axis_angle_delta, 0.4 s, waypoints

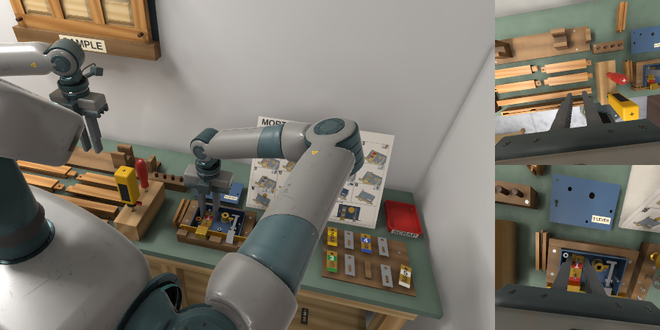R 521 59 48, -1 0 -100, 28 -96 -1, 28. L 426 386 231, -1 0 -100, 28 -96 0, 24. Base. Camera -41 -332 805, 69 34 -64, 47 -88 5

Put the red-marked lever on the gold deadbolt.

right position: 0.0 0.0 0.0; gripper: 4.3
left position: 0.0 0.0 0.0
base: 0.0 0.0 0.0
